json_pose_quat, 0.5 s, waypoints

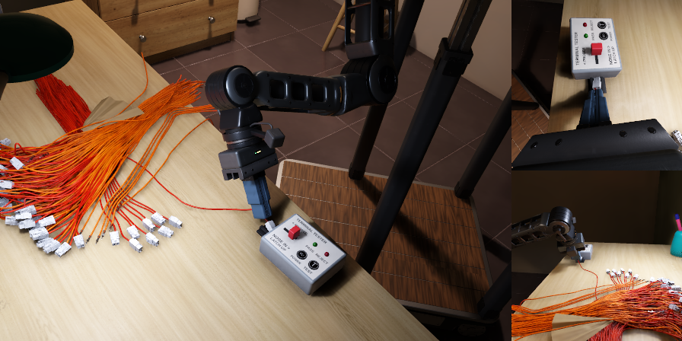R 399 581 28, -40 48 -78, 56 80 20, 1. Camera 388 1179 697, 4 -72 -69, -98 -15 10
{"arm": {"position": [0.399, 0.581, 0.028], "rotation": [0.271, -0.254, -0.909, -0.188], "gripper": 0.001}}

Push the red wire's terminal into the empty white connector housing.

{"arm": {"position": [0.399, 0.581, 0.025], "rotation": [0.312, -0.255, -0.892, -0.204], "gripper": 0.000}}
